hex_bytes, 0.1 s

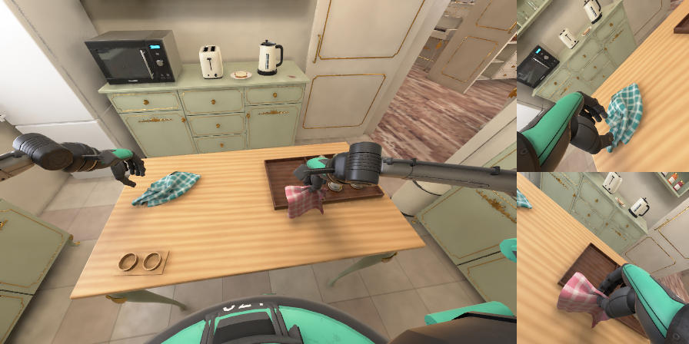R 155 408 311, 0 100 -2, -14 2 99, 0, tips 14 42 123, 21 57 125, 4 57 125, -12 52 122, -28 54 109. L -383 413 353, 0 100 -1, -9 -1 -100, 29, tips 15 -25 124, 21 -68 125, 4 -69 125, -12 -68 121, -28 -71 109. Base. Head -8 46. Camera 566, 0 74 68, 100 0 0

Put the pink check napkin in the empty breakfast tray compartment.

7F782782B800800800FFF800800800800800800800800800800800800800800800800800800800800800B44800800800800800800800800800800800800800800800800800800800800
